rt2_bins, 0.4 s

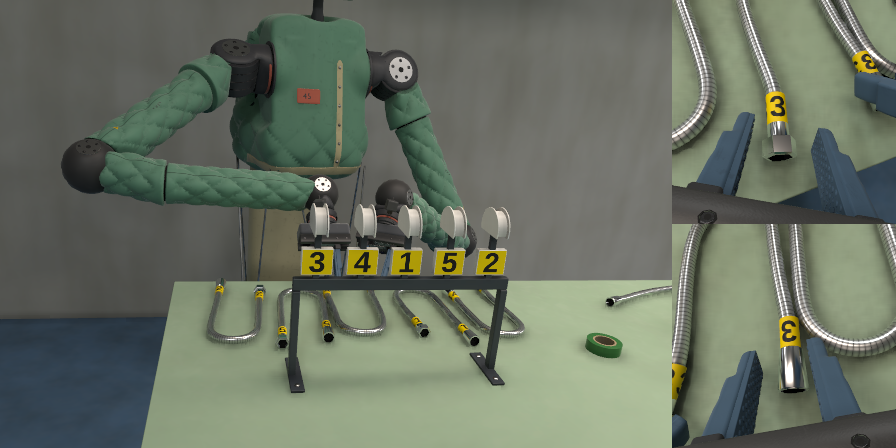R 684 -149 32, 71 -10 -70, -14 -99 0, 34. L 679 -44 31, 59 -47 -66, -62 -78 -1, 43. Camera 1797 -568 522, -89 34 -30, 34 94 7

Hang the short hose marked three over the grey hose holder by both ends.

0 129 128 121 128 128 128 176 128 128 121 128 128 128 155
